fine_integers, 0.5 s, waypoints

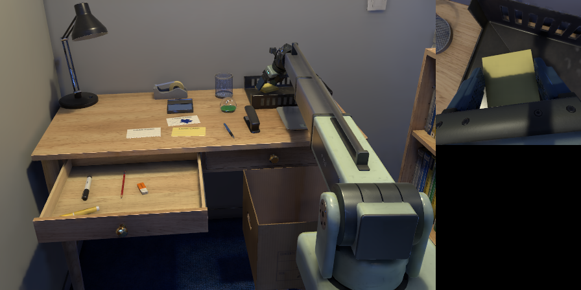R 13 -1218 815, 29 -54 -79, -88 -48 0, 75. Camera 379 621 1479, -7 -89 -46, -100 9 -1
1299,-121771,81540,23100,-13778,8003,7469

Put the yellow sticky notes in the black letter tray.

1371,-121781,78424,23104,-13777,7996,9369
